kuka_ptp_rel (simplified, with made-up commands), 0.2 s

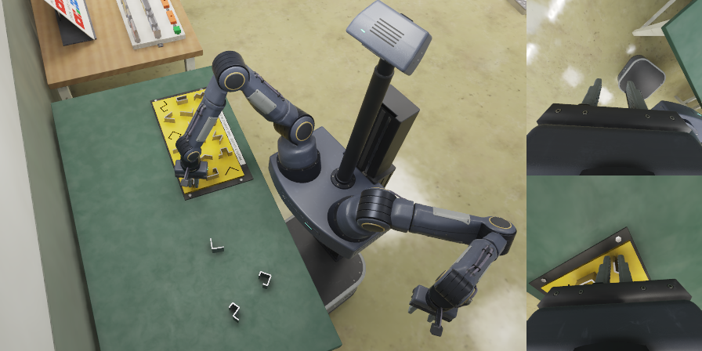R joints 3 34 -21 112 -15 30 -58, 403 -323 32, 0 0 -100, 78 -63 0, 13. L joints 130 67 130 115 -70 111 23, 152 500 197, 0 0 -100, 48 -88 0, 45. Torso joints 578. Base. Camera 789 483 1457, -36 -41 -84, -80 60 6

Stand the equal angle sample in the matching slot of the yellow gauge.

R: PTP_REL {A1 -1.10, A2 -1.84, A3 -0.17, A4 0.11, A5 -0.19, A6 1.95, A7 0.44}
